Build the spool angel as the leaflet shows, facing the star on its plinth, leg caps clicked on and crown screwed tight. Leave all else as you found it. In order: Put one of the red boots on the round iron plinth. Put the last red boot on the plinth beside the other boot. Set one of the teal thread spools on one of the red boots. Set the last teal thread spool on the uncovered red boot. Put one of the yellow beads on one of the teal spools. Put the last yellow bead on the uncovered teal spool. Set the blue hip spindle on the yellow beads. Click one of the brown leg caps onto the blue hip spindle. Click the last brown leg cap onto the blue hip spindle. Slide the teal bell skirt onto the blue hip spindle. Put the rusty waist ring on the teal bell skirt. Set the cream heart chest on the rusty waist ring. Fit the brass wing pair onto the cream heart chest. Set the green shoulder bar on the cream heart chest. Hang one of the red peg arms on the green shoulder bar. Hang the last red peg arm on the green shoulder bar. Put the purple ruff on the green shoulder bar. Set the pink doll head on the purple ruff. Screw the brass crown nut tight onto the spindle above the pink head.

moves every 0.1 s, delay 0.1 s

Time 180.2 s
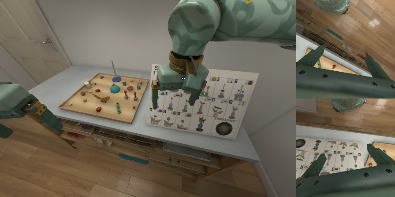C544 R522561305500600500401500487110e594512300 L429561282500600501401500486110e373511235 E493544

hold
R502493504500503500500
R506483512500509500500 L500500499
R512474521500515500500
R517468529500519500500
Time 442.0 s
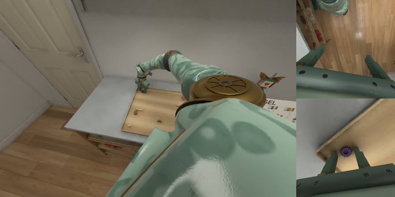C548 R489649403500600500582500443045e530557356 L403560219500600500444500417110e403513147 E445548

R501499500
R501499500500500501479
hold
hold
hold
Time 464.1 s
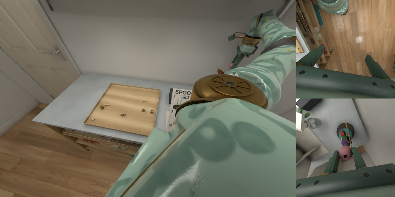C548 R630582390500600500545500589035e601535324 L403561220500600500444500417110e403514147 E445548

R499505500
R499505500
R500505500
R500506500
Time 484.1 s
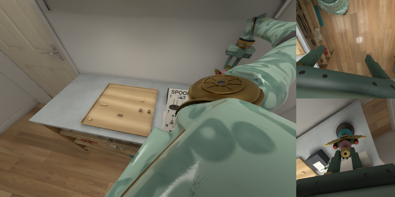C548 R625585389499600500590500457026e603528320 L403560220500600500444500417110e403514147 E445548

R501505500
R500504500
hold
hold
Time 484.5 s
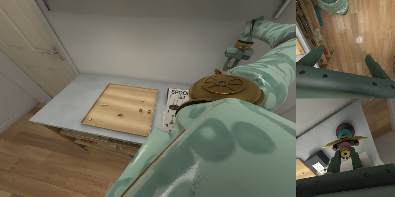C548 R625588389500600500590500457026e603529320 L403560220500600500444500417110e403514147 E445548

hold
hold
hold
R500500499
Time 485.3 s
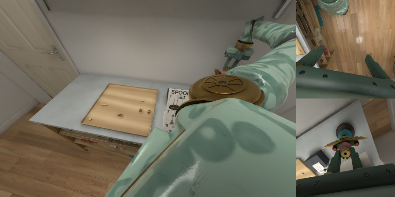C548 R625588389500600500590500457026e603529320 L403561220500600500444500417110e403514147 E445548

R500500499500528500500
R500500500500545500500
R500500500500552500500
R500500500500553500500e501505499
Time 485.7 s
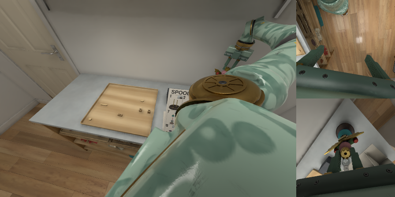C548 R625588389499600500563500422026e604529320 L403561220500600500444500417110e403514147 E445548

R501500499500554500500
R501500499500554499500
R501500499500554499500e502507499
R500500500500548500500
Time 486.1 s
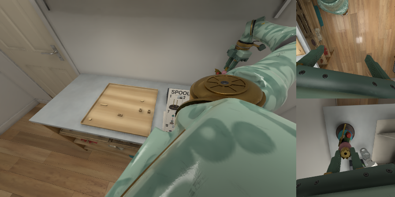C548 R625588389500600501491501400026e604530319 L403561220500600500444500417110e403514147 E445548

R500500500500535500500
R500500500500523500500
R500500500500519500500
R500500499500518500500
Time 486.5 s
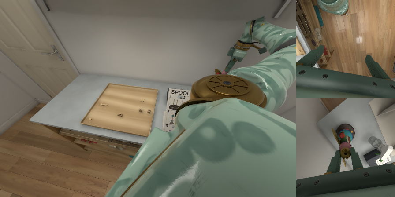C548 R625588389500600501447500415026e604532319 L403561220500600500444500417110e403514147 E445548

R500500499500517500500
R500500500500523500500
R500500500500536500500
R500500500500548500500
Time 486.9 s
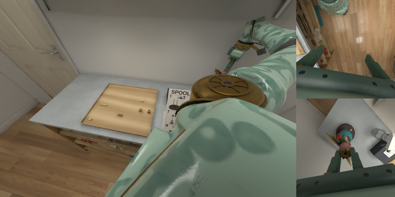C548 R625588389500600501423500436026e605533319 L403561220500600500444500417110e403514147 E445548

R501500499500552500500e501508500
R501500499500554500500
R501500500500554499500
R500501500500551499500
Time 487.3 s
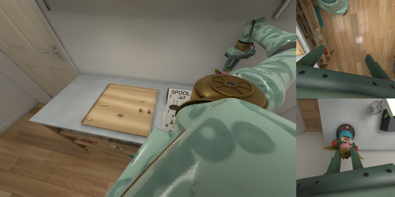C548 R625588389499600501400499506026e605535319 L403561220500600500444500417110e403514147 E445548

R500501500500544499500
R501501500500538499500e500508502
R501501500500531500500e499517501
R500501500500518500500
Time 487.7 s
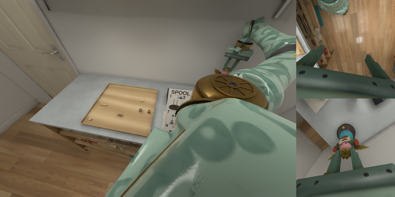C548 R625588389500600500421500562026e605537319 L403561220500600500444500417110e403514147 E445548

hold
hold
hold
R500501500500499500512
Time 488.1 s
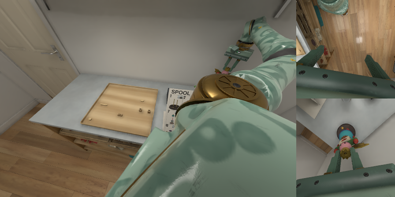C548 R625587389500600500428500569026e605540319 L403560220500600500444500417110e403513147 E445548

hold
hold
R500499500
R500499500500499500500
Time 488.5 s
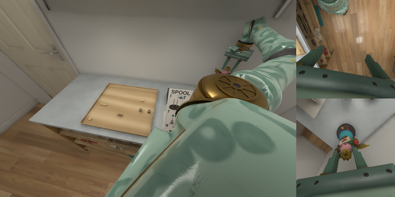C548 R625588389500600500428500569038e605540319 L403560220500600500444500417110e403513147 E445548

R500499500500490500500
R500500500500480500463
R500500500500483500500
R500500499500492500500
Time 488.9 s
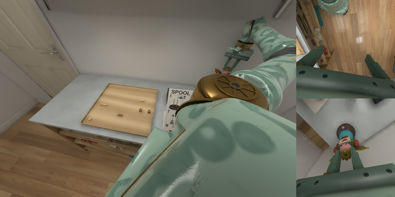C548 R625588389500600501417500555026e605540319 L403560220500600500444500417110e403513147 E445548

hold
hold
hold
hold
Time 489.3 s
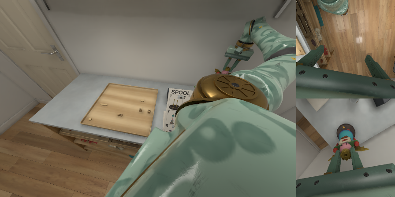C548 R625588389500600501415500553026e605539319 L403560220500600500444500417110e403513147 E445548

hold
R500500500500500500511
hold
hold
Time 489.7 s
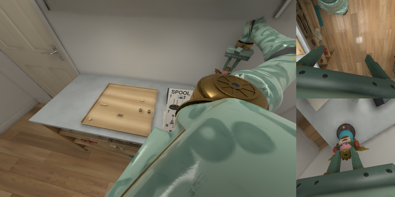C548 R625588389500600501415500553037e605539319 L403560220500600500444500417110e403513147 E445548

hold
hold
hold
R500499500500500500463
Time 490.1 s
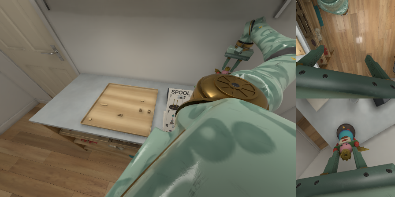C548 R625588389500600501415500553037e605539319 L403560220500600500444500417110e403513147 E445548

hold
hold
hold
R500500500500502500500
R500500500500508500500
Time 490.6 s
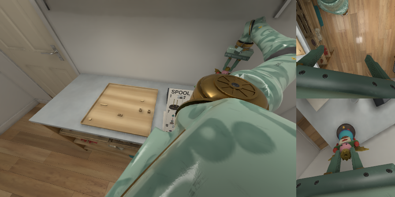C548 R625588389500600501415500553026e605539319 L403560220500600500444500417110e403513147 E445548

R500500500500513500500
R500500500500510500500
hold
hold
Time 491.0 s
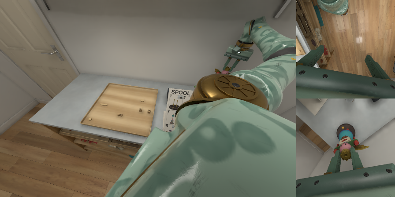C548 R625588389500600500422500563026e605539319 L403560220500600500444500417110e403513147 E445548

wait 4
R501500500500500500511
hold
R500500500
hold
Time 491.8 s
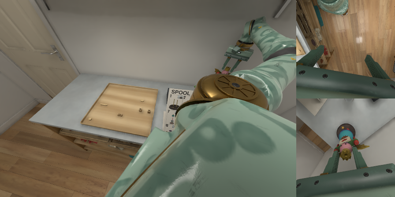C548 R625588389500600500423500563037e605540319 L403560220500600500444500417110e403513147 E445548

R500500499500498500500
R500500499500488500500
R500500500500481500463
R500500500500485500500
